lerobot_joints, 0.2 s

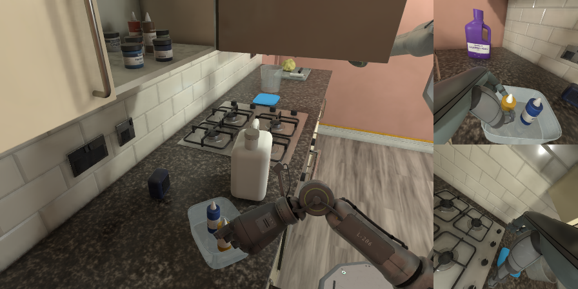R joints 40 55 98 52 -97 17, 688 -495 336, 0 0 -100, 100 0 0, 114, tips 18 -13 147, 25 124 148, 5 125 149, -15 125 145, -33 123 122. L joints -1 24 119 -7 -69 93, 595 437 77, 65 -24 -72, -38 -92 -4, 22, tips 19 -28 148, 18 -82 149, 8 -54 74, -12 -51 67, -26 -50 60. Torso joints 893. Camera 405 900 624, 36 -78 -50, -91 -41 -1
{"right_j1.pos": 40.0, "right_j2.pos": 54.9, "right_j3.pos": 98.0, "right_j4.pos": 51.9, "right_j5.pos": -96.6, "right_j6.pos": 17.2, "right_grip.pos": 100, "right_thumb_x.pos": 17.7, "right_thumb_y.pos": -12.6, "right_thumb_z.pos": 147.0, "right_index_x.pos": 25.1, "right_index_y.pos": 124.1, "right_index_z.pos": 148.4, "right_middle_x.pos": 4.7, "right_middle_y.pos": 124.6, "right_middle_z.pos": 149.1, "right_ring_x.pos": -14.9, "right_ring_y.pos": 125.1, "right_ring_z.pos": 144.7, "right_little_x.pos": -33.4, "right_little_y.pos": 123.0, "right_little_z.pos": 122.4, "left_j1.pos": -1.4, "left_j2.pos": 24.2, "left_j3.pos": 119.3, "left_j4.pos": -6.8, "left_j5.pos": -68.9, "left_j6.pos": 93.2, "left_grip.pos": 19, "left_thumb_x.pos": 18.5, "left_thumb_y.pos": -27.7, "left_thumb_z.pos": 147.7, "left_index_x.pos": 17.9, "left_index_y.pos": -81.7, "left_index_z.pos": 149.0, "left_middle_x.pos": 7.9, "left_middle_y.pos": -53.7, "left_middle_z.pos": 74.2, "left_ring_x.pos": -11.9, "left_ring_y.pos": -51.1, "left_ring_z.pos": 66.6, "left_little_x.pos": -26.2, "left_little_y.pos": -49.5, "left_little_z.pos": 60.5, "t1.pos": 893.1}

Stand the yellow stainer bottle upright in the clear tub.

{"right_j1.pos": 39.9, "right_j2.pos": 54.9, "right_j3.pos": 98.1, "right_j4.pos": 51.9, "right_j5.pos": -96.6, "right_j6.pos": 17.3, "right_grip.pos": 100, "right_thumb_x.pos": 17.7, "right_thumb_y.pos": -12.6, "right_thumb_z.pos": 147.0, "right_index_x.pos": 25.1, "right_index_y.pos": 124.1, "right_index_z.pos": 148.4, "right_middle_x.pos": 4.7, "right_middle_y.pos": 124.6, "right_middle_z.pos": 149.1, "right_ring_x.pos": -14.9, "right_ring_y.pos": 125.1, "right_ring_z.pos": 144.7, "right_little_x.pos": -33.4, "right_little_y.pos": 122.9, "right_little_z.pos": 122.4, "left_j1.pos": -0.8, "left_j2.pos": 27.4, "left_j3.pos": 123.8, "left_j4.pos": -4.4, "left_j5.pos": -74.1, "left_j6.pos": 94.3, "left_grip.pos": 25, "left_thumb_x.pos": 18.5, "left_thumb_y.pos": -23.7, "left_thumb_z.pos": 147.7, "left_index_x.pos": 17.9, "left_index_y.pos": -87.6, "left_index_z.pos": 149.0, "left_middle_x.pos": 7.9, "left_middle_y.pos": -52.7, "left_middle_z.pos": 81.2, "left_ring_x.pos": -11.9, "left_ring_y.pos": -49.1, "left_ring_z.pos": 73.7, "left_little_x.pos": -25.2, "left_little_y.pos": -47.5, "left_little_z.pos": 66.5, "t1.pos": 893.2}
